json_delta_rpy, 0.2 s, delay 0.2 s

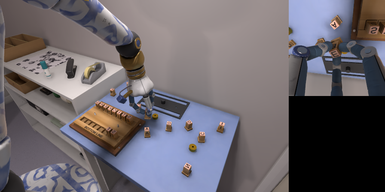R 495 11 104, 6 -16 -99, 52 85 -11, 16, tips 0 -18 146, 12 6 145, -14 8 147. Base. Camera 131 -263 510, 64 49 -60, 57 -82 -6

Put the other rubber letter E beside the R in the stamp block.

{"arm": {"position": {"x": -35.3, "y": 37.8, "z": -0.1}, "rotation": {"roll": -0.8, "pitch": -0.5, "yaw": -8.6}, "grip": 0.01}}
